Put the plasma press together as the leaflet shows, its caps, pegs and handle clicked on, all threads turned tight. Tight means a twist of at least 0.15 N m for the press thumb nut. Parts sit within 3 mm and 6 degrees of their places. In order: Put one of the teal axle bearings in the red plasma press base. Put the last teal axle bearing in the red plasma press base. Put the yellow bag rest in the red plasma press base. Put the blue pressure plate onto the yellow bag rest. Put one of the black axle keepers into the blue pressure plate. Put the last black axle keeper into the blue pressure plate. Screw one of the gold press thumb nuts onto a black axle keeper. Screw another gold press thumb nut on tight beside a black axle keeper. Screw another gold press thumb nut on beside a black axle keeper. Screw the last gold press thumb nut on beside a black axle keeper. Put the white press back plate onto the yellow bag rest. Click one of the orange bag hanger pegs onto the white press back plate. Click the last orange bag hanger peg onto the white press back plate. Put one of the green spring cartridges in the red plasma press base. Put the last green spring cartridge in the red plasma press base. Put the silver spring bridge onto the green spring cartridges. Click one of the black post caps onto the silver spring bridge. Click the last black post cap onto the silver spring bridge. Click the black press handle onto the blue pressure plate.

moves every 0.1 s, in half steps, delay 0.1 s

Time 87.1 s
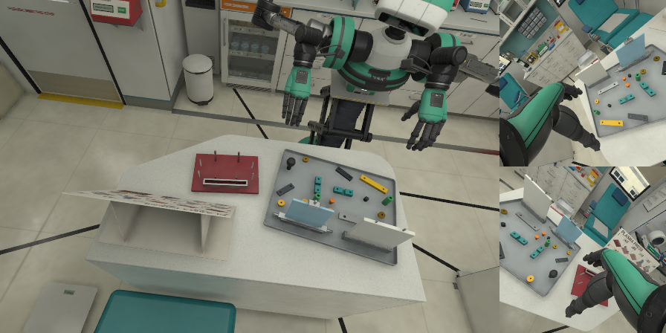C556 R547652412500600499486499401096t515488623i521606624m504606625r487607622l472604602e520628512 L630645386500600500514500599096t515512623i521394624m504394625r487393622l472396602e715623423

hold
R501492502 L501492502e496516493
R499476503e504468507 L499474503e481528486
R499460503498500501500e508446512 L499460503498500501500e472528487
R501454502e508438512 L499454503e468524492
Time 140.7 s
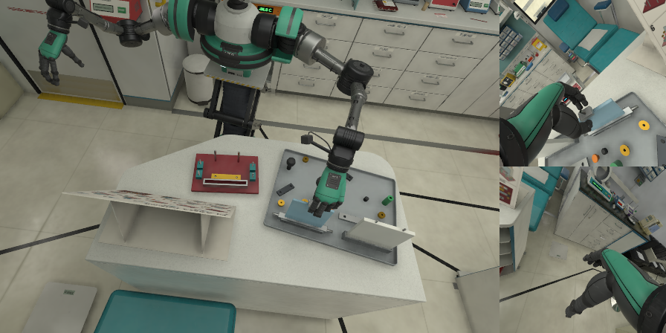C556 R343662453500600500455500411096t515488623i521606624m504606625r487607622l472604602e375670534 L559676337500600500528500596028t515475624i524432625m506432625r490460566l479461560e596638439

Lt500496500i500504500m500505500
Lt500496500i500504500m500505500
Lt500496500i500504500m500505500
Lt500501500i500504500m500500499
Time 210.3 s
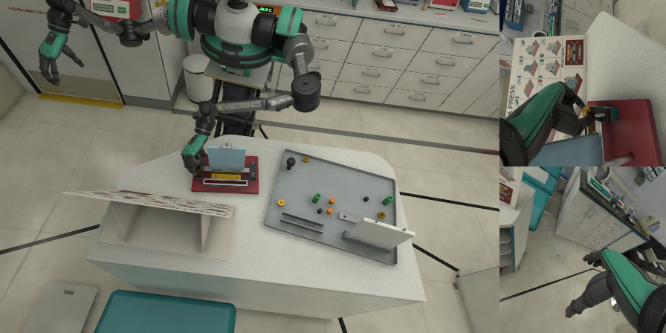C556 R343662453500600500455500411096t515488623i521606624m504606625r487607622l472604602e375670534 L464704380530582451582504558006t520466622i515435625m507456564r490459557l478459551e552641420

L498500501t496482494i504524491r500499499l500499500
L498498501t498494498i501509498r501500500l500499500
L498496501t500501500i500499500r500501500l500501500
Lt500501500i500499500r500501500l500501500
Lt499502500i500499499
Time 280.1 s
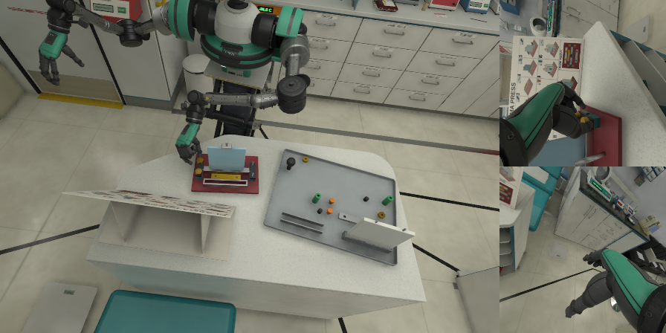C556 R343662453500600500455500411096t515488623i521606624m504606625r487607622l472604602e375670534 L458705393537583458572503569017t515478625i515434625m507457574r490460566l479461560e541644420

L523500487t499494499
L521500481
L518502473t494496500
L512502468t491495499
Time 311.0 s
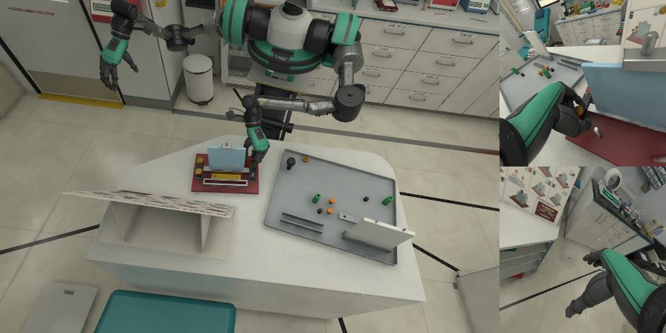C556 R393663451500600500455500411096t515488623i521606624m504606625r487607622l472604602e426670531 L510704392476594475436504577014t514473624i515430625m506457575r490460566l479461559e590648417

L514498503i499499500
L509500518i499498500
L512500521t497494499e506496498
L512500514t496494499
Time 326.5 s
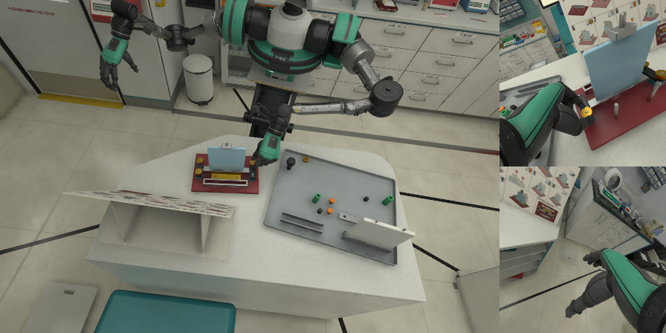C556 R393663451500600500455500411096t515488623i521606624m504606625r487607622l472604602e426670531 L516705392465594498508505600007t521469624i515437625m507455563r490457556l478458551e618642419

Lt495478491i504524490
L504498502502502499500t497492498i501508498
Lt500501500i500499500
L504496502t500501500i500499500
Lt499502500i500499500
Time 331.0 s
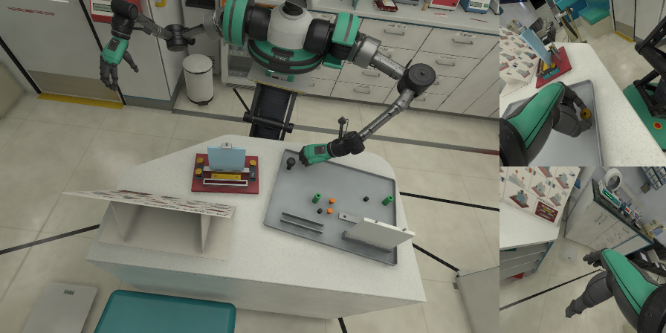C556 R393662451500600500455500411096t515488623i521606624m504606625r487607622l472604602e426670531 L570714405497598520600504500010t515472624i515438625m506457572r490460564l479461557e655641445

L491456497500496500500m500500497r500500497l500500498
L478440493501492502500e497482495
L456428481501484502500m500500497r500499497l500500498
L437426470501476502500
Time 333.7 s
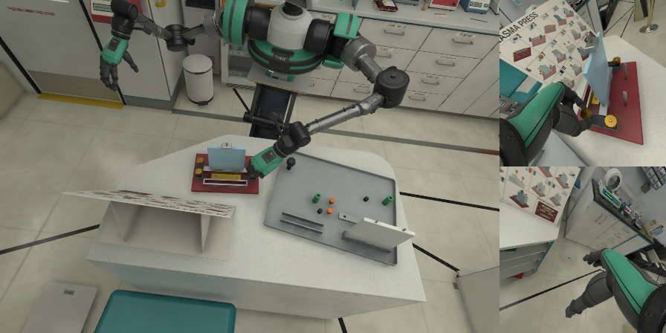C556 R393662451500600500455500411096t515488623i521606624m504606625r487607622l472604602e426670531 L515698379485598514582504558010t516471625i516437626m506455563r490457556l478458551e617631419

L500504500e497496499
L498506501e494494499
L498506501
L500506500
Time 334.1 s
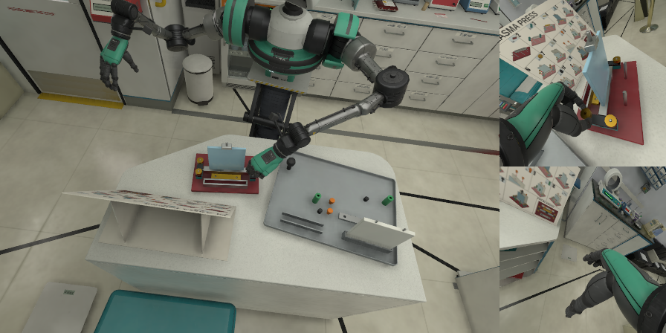C556 R393662451500600500455500411096t515488623i521606624m504606625r487607622l472604602e426670531 L515699379485598514582504558010t516471625i516437626m506455563r490457556l478458551e617630419

L500506500
L498504501
L498506501
L500506500
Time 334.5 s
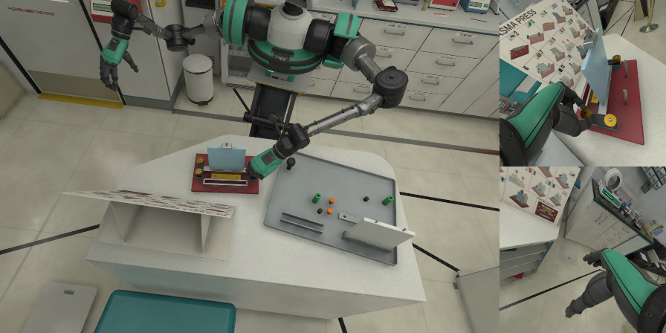C556 R393662451500600500455500411096t515488623i521606624m504606625r487607622l472604602e426670531 L514700379485598514582504558010t516471625i516437626m506455563r490457556l478458551e616631419

L503502498
L504500499
L504502502
L501502504
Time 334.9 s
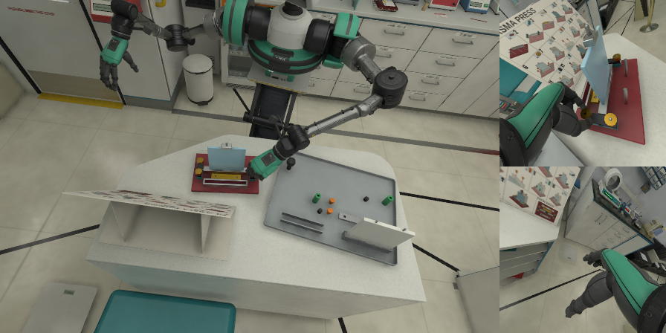C556 R393662451500600500455500411096t515488623i521606624m504606625r487607622l472604602e426670531 L515701379485598514582504557010t516471625i516437626m506455563r490457556l478458551e616632419

L499502506
L499504503
L499504498
hold
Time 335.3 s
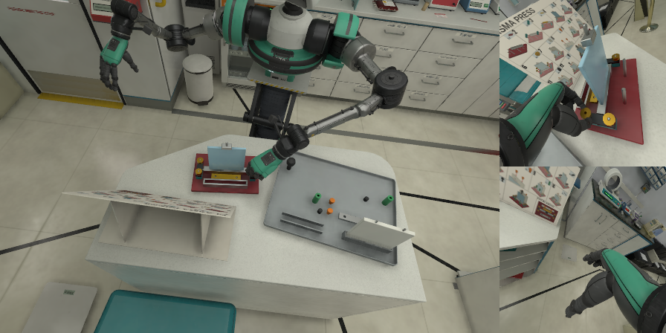C556 R393662451500600500455500411096t515488623i521606624m504606625r487607622l472604602e426670531 L515701379485598514582504558009t516471624i516437626m506455563r490457556l478458551e616632419

L500500500
hold
hold
L500504500t501494498i501506498
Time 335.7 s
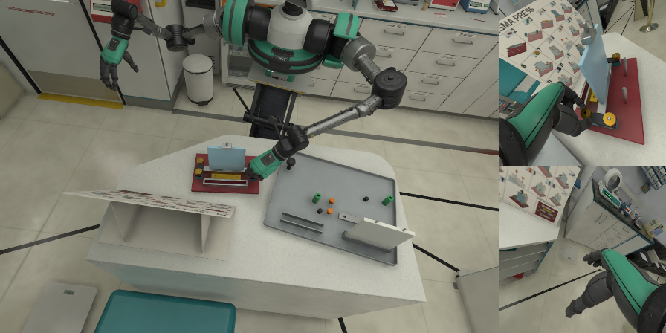C556 R393662451500600500455500411096t515488623i521606624m504606625r487607622l472604602e426670531 L515702379485598514582504558009t516471624i516437626m506455563r490457556l478458551e616632419

L503510498t501500500i500501500
L511508488t500501500i500499500
L520502479t500502500i500499500
L530498494t499502500i500498500
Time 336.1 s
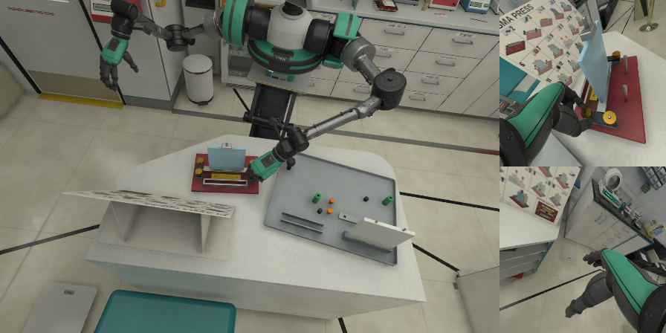C556 R393662451500600500455500411096t515488623i521606624m504606625r487607622l472604602e426670531 L515704378485598514582504557011t517472625i516436626m506455563r490457556l478458551e616633419

L531500513t499501500i499497500m500500502r500501502l500501501
L510500515m500501506r500502504l501502503
L489498509r500501503l501502503
L479500509i501502499m500501503r500500503
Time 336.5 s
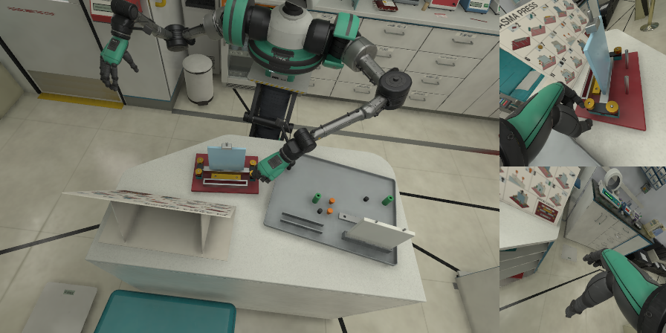C556 R394662451500600500455500411096t515488623i521606624m504606625r487607622l472604602e426670531 L520704378485598514582505558015t516473624i514431626m506456565r490458558l478459552e621633420

L477500516i501502499m500500502r500500502l500500502
L479498523i501503499e485488496
L487498528i502505499r500501501
L497500528500500500500i502507499
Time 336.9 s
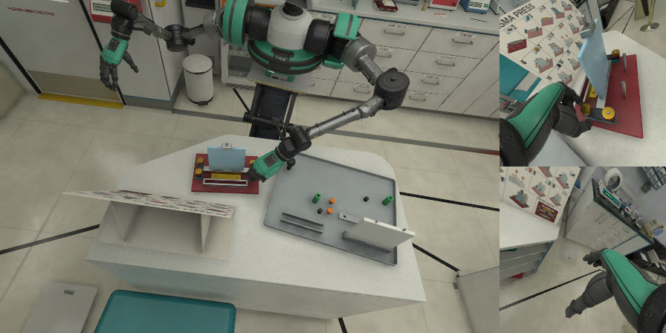C556 R394663451500600500455500411096t515488623i521606624m504606625r487607622l472604602e426670531 L517704379485598514581504558016t516473624i514428626m507457569r490458561l479460555e618632419

L499500520i502509499
L476500492i501510499
L453500469
L471500474i500502500m500500501r500500501l500500501
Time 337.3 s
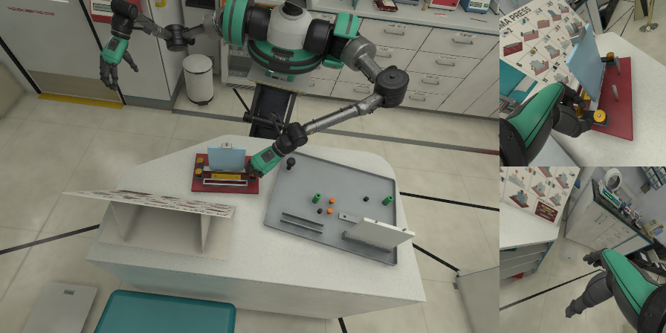C556 R393662451500600500455500411096t515488623i521606624m504606625r487607622l472604602e426670531 L515704384485598514581504558014t516473624i516431626m507457569r490459561l478460555e616631419

L502500489t499500500i499497500m500500502r500500502l500500502
L521498491m500500502
L524498486t496497499
L519498478t495497499r500500501
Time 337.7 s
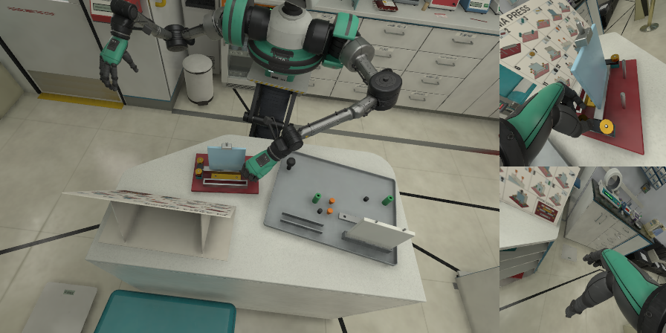C556 R393663451500600500455500411096t515488623i521606624m504606625r487607622l472604602e426670531 L511704379485598514581504558014t519475625i516434625m507457571r490459563l478460557e613633418

L511498473t494496499
L502500474t494494499
L501500483t496493499
L524498508t499493499e527490508
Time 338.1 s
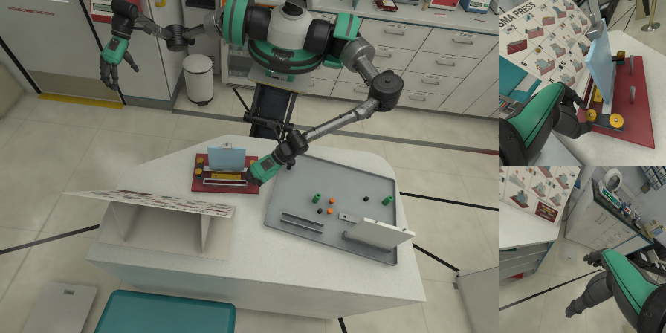C556 R394662451500600500455500411096t515488623i521606624m504606625r487607622l472604602e426670531 L514704375485598514581504558016t513476625i515434625m507457572r490459564l478460557e614635418

L548498533t502498500e552482516
L532498529t503502500m500500501r500500501l501500501
L499500513m500500502
L479502509i500502500
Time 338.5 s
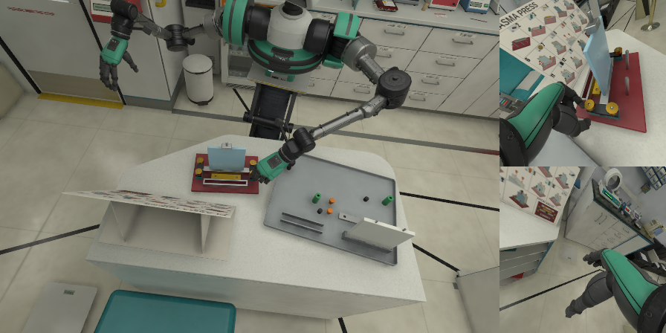C556 R394662451500600500455500411096t515488623i521606624m504606625r487607622l472604602e426670531 L520703378485598514581505558012t514471624i515431625m507457572r490459564l478460558e620633420

L476500514l500501501
L479500523i501503500
L488500529i501505500
L498500530i501507499
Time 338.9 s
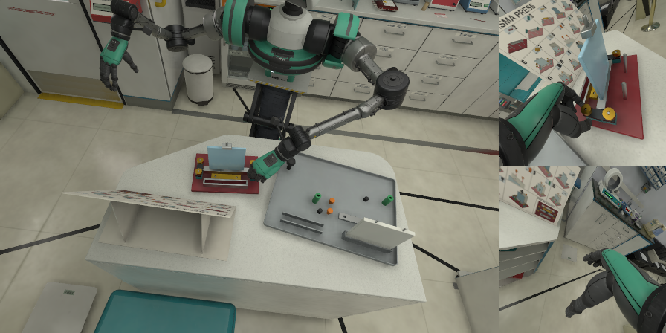C556 R393663451500600500455500411096t515488623i521606624m504606625r487607622l472604602e426670531 L516704380485598514581504558015t515473624i514429626m507457573r490459565l479461559e618632419

L499502520i501509499
L476502492i501510498
L455500468i501509498
L469500472i500502499
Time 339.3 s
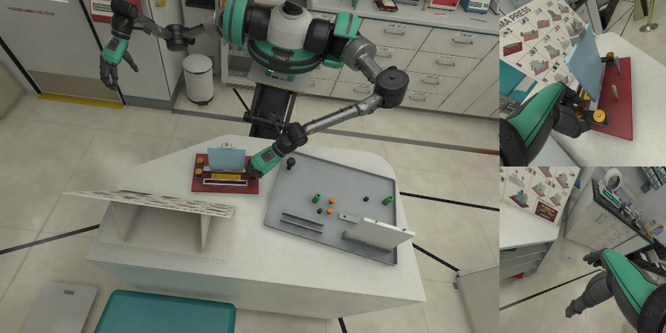C556 R394662451500600500455500411096t515488623i521606624m504606625r487607622l472604602e426670531 L514704383485598514581504558012t515473624i515434626m507457573r490459565l479461559e616632419

L502500489i500497500r500501501e497496499
L521498491
L523500487t497496500i500497501
L519500478t495497500
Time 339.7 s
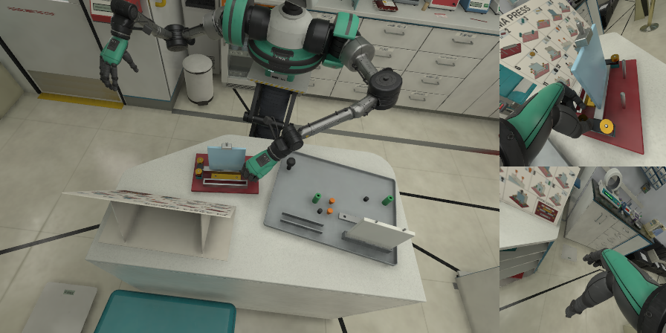C556 R393663451500600500455500411096t515488623i521606624m504606625r487607622l472604602e426670531 L511704379485598514581504558014t519475624i516435625m507457573r490460566l479461559e613632418

L511500473t494496499
L504500473t493494499
L502500482t495492499
L524498508t498492499
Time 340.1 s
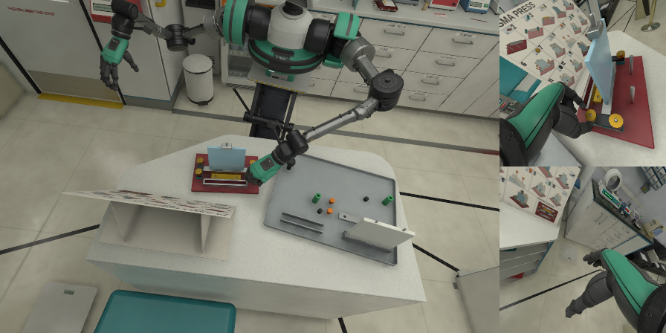C556 R394662451500600500455500411096t515488623i521606624m504606625r487607622l472604602e426670531 L514704376485598514581504558017t515477625i516433626m507457573r490460566l479461559e614634418

L548498533t502499500
L531498528t503502500m500500501
L499500513t503503500
L479502509
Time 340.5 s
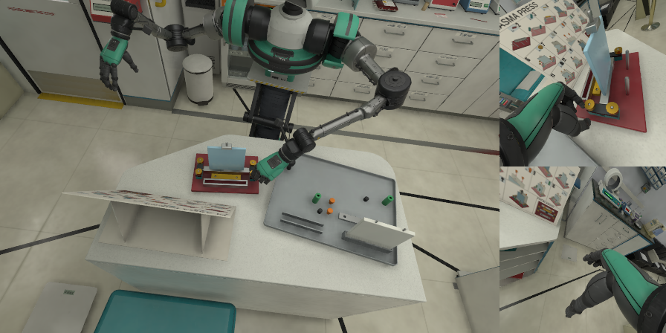C556 R393663451500600500455500411096t515488623i521606624m504606625r487607622l472604602e426670531 L520704378485598514581505558011t513471624i515432626m507457574r490460566l479461559e621633420

L477502516i500503499e485490496
L481500525
L488500529i501505499
L497500528i501508499
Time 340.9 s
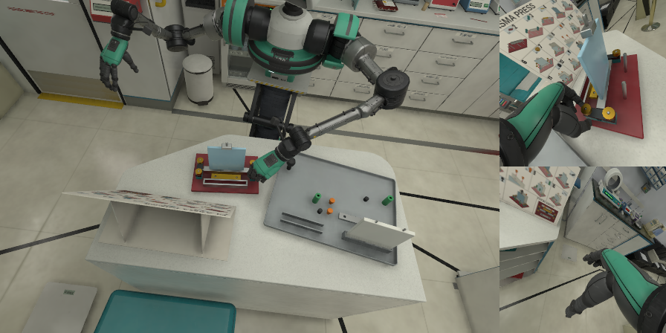C556 R393663451500600500455500411096t515488623i521606624m504606625r487607622l472604602e426670531 L516704380485598514581505558015t515473624i514428626m507457574r490460566l479461559e618632419

L499500520i502510499
L476500492i502511498
L455500468i501510498
L471500474i500502499
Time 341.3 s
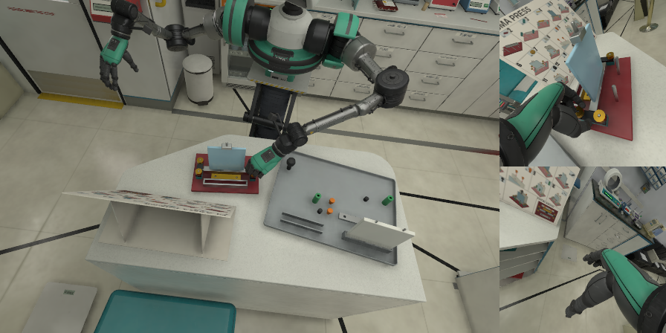C556 R394662451500600500455500411096t515488623i521606624m504606625r487607622l472604602e426670531 L514704383485598514581504558012t515473624i516435625m507457574r490460566l479461559e616632419

L502500489i499497501
L519498489i499495501
L522500486t497496500
L518500481t495497499
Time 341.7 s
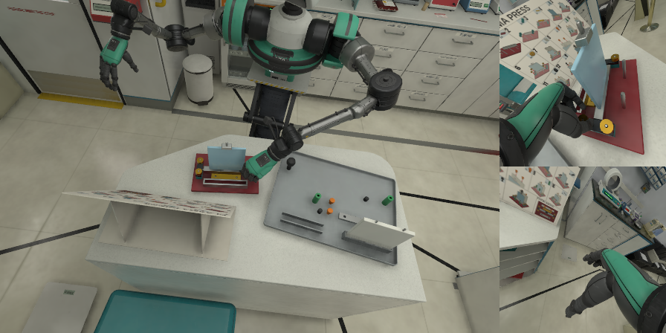C556 R393663451500600500455500411096t515488623i521606624m504606625r487607622l472604602e426670531 L511704379485598514581504558014t519475625i515435625m507457574r490460566l479461559e613633418

L512500475t494495499
L504500473t493494498
L501500480t495492498
L523498506e523492506
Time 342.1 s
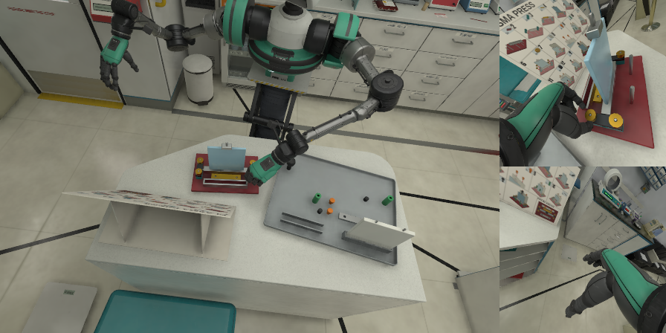C556 R394662451500600500455500411096t515488623i521606624m504606625r487607622l472604602e426670531 L514704376485598514581504558017t515477625i515433625m507457574r490460566l479461559e614635418

L548498533t501497500e554482517
L533498528t502502501e534486511
L499500513t503503501
L479502509
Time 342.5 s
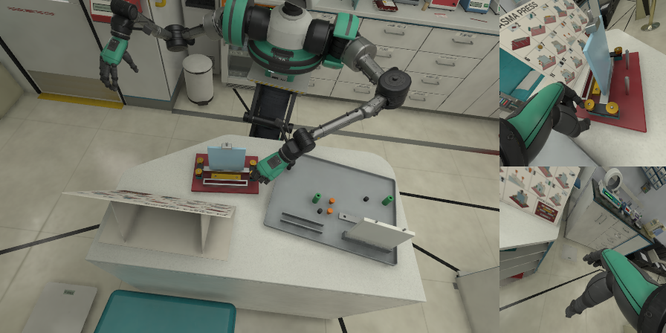C556 R394662451500600500455500411096t515488623i521606624m504606625r487607622l472604602e426670531 L520704378485598514581505558012t513471624i515431625m507457574r490460566l479461559e620633420

L477502516i501503500
L479500523
L488500529i501505500
L497500531i502507499
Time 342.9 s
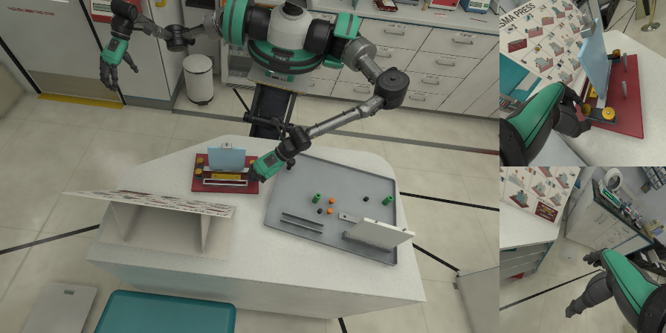C556 R393663451500600500455500411096t515488623i521606624m504606625r487607622l472604602e426670531 L516704380485598514581504558015t515473624i514429626m507457574r490460566l479461559e618632419

L500500522i502509498
L476500492i501510498
L453500466i500509498
L469500472i500502500
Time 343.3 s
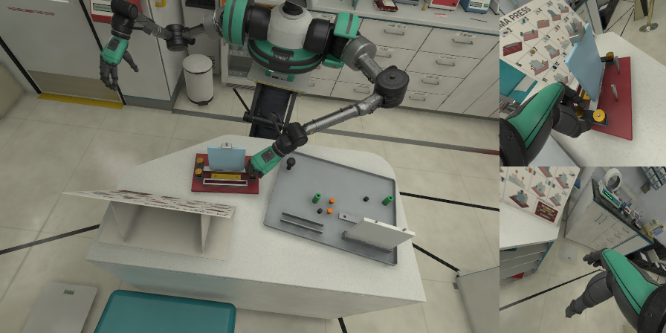C556 R394662451500600500455500411096t515488623i521606624m504606625r487607622l472604602e426670531 L514704383485598514581504558012t515473624i516435625m507457574r490460566l479461559e616632419

L502500489i499497501
L521500491i499496501
L523500487t496496499
L517500489
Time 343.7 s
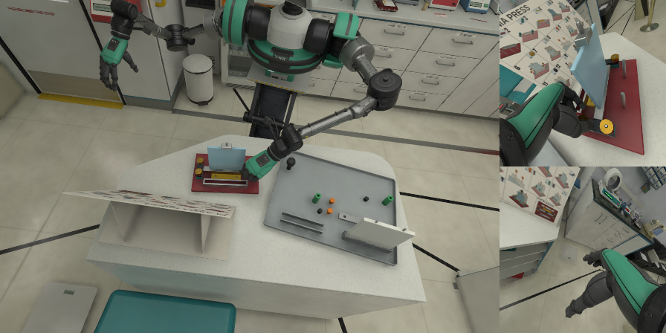C556 R393663451500600500455500411096t515488623i521606624m504606625r487607622l472604602e426670531 L511704379485598514581504558014t519475625i515435625m507457574r490460566l479461559e613633418

Lt494496499i500499500
Lt494495499
Lt494494499
hold
